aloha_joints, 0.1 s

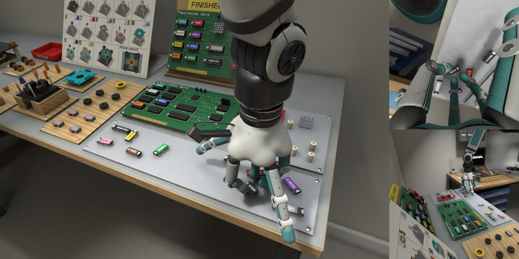R joints 11 46 111 -1 24 -1, 527 -88 26, -1 0 -100, 99 -15 -1, 23, tips 0 -19 147, 113 -37 129, 11 16 147, -11 16 146, -113 -37 129. Torso joints 806. Camera 269 -257 406, 48 60 -64, 74 -67 -7
[0.187, 0.802, 1.935, -0.009, 0.413, -0.026, 0.14, 0.000, -0.019, 0.147, 0.113, -0.037, 0.129, 0.011, 0.016, 0.147, -0.011, 0.016, 0.146, -0.113, -0.037, 0.129, 0.806]

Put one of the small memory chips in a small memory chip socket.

[0.186, 0.830, 1.926, -0.008, 0.390, -0.027, 0.14, 0.000, -0.019, 0.147, 0.113, -0.037, 0.129, 0.011, 0.016, 0.147, -0.011, 0.016, 0.146, -0.113, -0.037, 0.129, 0.807]
